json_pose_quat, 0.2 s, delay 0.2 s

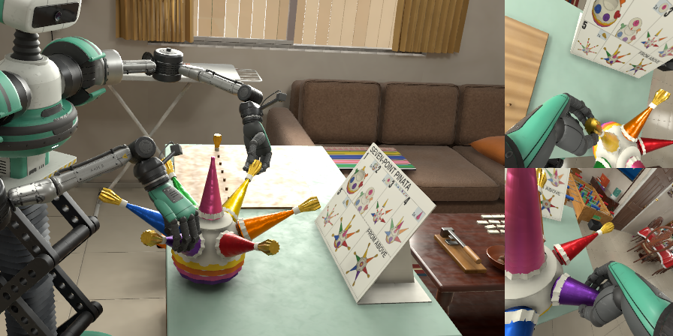R 519 -174 159, -2 6 -100, 96 -28 -4, 32, tips 13 23 124, 20 71 125, 4 68 125, -12 64 121, -28 66 109. L 585 200 216, 3 -92 -39, -44 -36 82, 21, tips 15 -28 124, 21 -66 126, 4 -61 126, -13 -56 122, -28 -58 109. Base. Camera 938 -1227 801, -23 90 -37, 96 27 7
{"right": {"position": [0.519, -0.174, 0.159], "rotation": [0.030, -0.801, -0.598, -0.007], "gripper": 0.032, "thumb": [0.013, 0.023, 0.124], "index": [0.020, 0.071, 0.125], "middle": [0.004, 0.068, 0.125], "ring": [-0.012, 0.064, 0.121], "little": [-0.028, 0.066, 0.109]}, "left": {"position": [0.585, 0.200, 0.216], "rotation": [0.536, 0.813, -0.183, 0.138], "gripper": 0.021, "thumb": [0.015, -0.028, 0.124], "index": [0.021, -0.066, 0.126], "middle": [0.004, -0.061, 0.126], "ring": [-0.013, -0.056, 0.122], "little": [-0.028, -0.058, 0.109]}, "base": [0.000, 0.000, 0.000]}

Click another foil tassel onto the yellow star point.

{"right": {"position": [0.519, -0.175, 0.159], "rotation": [0.030, -0.802, -0.596, -0.008], "gripper": 0.016, "thumb": [0.022, 0.053, 0.115], "index": [0.020, 0.052, 0.120], "middle": [0.004, 0.059, 0.122], "ring": [-0.013, 0.061, 0.121]}, "left": {"position": [0.587, 0.208, 0.219], "rotation": [0.536, 0.813, -0.184, 0.134], "gripper": 0.006, "thumb": [0.018, -0.059, 0.112], "index": [0.020, -0.046, 0.120], "middle": [0.005, -0.051, 0.122]}}
